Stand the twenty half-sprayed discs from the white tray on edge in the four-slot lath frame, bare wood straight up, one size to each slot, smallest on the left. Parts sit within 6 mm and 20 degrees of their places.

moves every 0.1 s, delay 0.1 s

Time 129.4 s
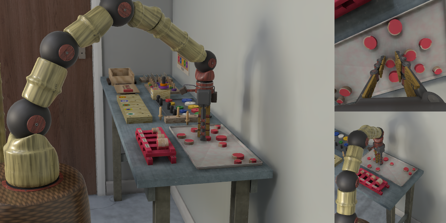C516 R536645690500600500513500599029e460524637

R500499498500500500490
R500498498500500500490
R499498499
hold
hold
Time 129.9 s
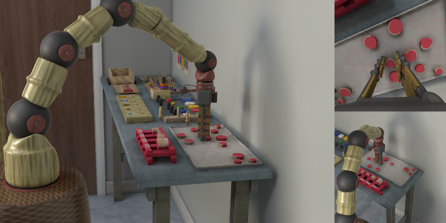C516 R536645690500600499513501599028e460524637

hold
R500492499
R499486498501498499500
R496481497500489495500
R490482496499479491500
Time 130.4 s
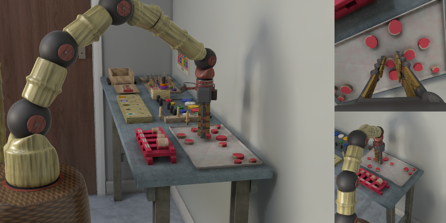C516 R536642690501600500510500599028e459523636

R484482495497466486500
R481483493495456482500
R479485492492451480500
R478486492489451479500
R479488492486453479500
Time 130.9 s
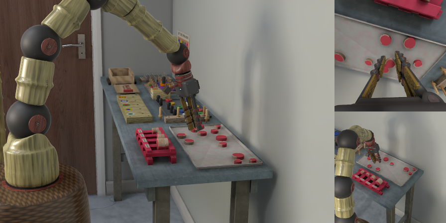C516 R527634688529596502446515583028e442511630

R480489492484456479500
R481490493483460479500
R481491493483464480500
R482491493482467480500
R483492493480469480500
